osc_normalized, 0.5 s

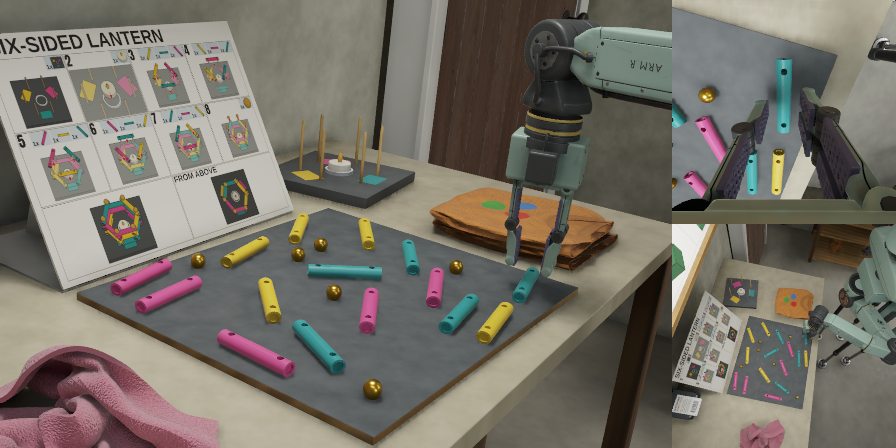R 461 153 58, 0 0 -100, -100 3 0, 32. Base. Camera 365 1150 415, 31 -89 -33, -93 -36 8

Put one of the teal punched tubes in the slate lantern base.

[-0.001, 0.001, -0.127, -0.003, -0.003, -0.002, 0.61, 0.000, 0.000, 0.000]
